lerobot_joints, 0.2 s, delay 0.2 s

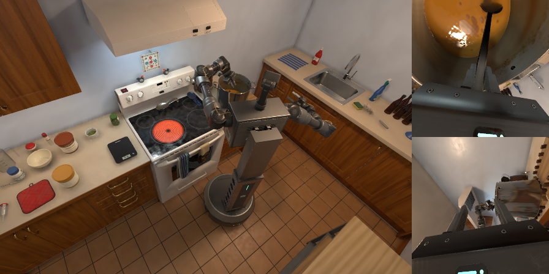R joints -38 61 21 94 15 59 -21, 419 -534 1173, 70 64 32, 28 16 -95, 60. L joints 104 9 -98 76 -57 26 22, 592 -47 1199, -2 -52 -85, 58 -70 42, 20. Torso joints 867. Base. Camera -791 603 2302, 60 -20 -78, -22 -97 7
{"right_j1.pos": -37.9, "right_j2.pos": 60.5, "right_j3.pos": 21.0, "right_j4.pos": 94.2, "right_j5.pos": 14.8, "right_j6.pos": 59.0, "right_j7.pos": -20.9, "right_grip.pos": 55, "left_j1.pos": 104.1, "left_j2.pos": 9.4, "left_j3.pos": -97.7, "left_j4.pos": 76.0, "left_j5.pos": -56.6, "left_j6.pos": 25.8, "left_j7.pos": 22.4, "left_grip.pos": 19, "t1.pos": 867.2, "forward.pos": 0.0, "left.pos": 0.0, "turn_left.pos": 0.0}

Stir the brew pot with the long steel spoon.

{"right_j1.pos": -37.9, "right_j2.pos": 60.5, "right_j3.pos": 21.0, "right_j4.pos": 94.2, "right_j5.pos": 14.8, "right_j6.pos": 59.0, "right_j7.pos": -20.9, "right_grip.pos": 55, "left_j1.pos": 110.3, "left_j2.pos": 10.1, "left_j3.pos": -100.0, "left_j4.pos": 79.1, "left_j5.pos": -68.0, "left_j6.pos": 29.7, "left_j7.pos": 26.1, "left_grip.pos": 0, "t1.pos": 867.2, "forward.pos": 0.0, "left.pos": 0.0, "turn_left.pos": 0.0}
